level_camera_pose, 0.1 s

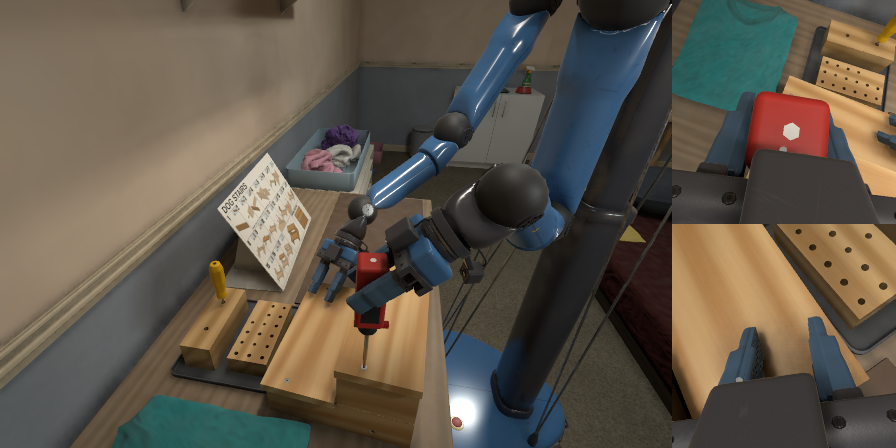R -34 564 612, -45 68 -57, -79 0 62, 40. L 32 322 357, -76 65 2, 4 2 100, 46. Base. Camera 681, 0 52 85, 100 0 0
R491641403455568443421500562040 L508581339424565502504502600046 B500500500

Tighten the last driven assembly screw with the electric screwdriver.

R492643403456569443421500562040 L507584339426567505508501600036
